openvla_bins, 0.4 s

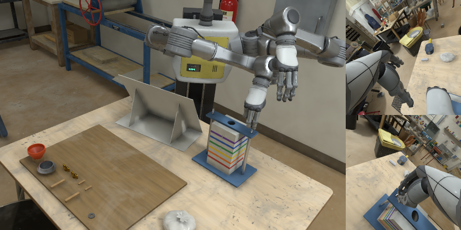R 312 35 1274, -6 85 52, -48 44 -76, 15, tips 16 33 134, 26 65 135, 7 64 135, -11 46 60. L 355 -90 1118, -6 85 53, -2 -53 85, 104, tips 9 10 133, 25 -112 135, 6 -113 135, -11 -113 131. Base. Camera 953, 6 -85 -52

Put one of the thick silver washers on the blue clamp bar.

127 135 131 128 128 128 1 128 128 128 128 128 128 128 128 128 128 128 128 128 128 128 128 128 128 255 128 128 128 128 128 128 128 128 128 128 128 128 128 128 128
